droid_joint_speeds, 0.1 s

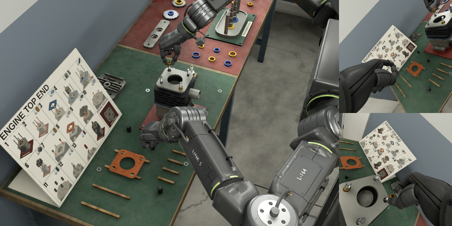R joints 109 37 -117 103 70 -44 54, 574 -92 1034, 2 1 -100, 91 41 2, 2, tips 14 28 105, 14 47 106, 6 37 54, -9 35 48, -18 34 44. L joints 124 81 -121 128 75 -58 36, 457 284 1072, 0 0 -100, -96 27 0, 0, tips 28 -65 79, 24 -92 102, 5 -34 54, -8 -32 49, -18 -32 46. Torso joints 762. Base. Camera 171 929 1954, 25 -64 -73, -93 -37 1

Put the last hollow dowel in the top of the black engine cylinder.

[0.00, 0.00, 0.00, 0.00, 0.00, 0.00, 0.00, 1.00, 0.000, 0.000, 0.000, 0.000, 0.000, 0.000, 0.000, 0.000, 0.000, 0.000, 0.000, 0.000, 0.000, 0.000, 0.000, 0.00, 0.00, 0.00, 0.00, 0.00, 0.00, 0.00, 1.00, 0.000, 0.000, 0.000, 0.000, 0.000, 0.000, 0.000, 0.000, 0.000, 0.000, 0.000, 0.000, 0.000, 0.000, 0.000, 0.000, 0.000, 0.000, 0.00]
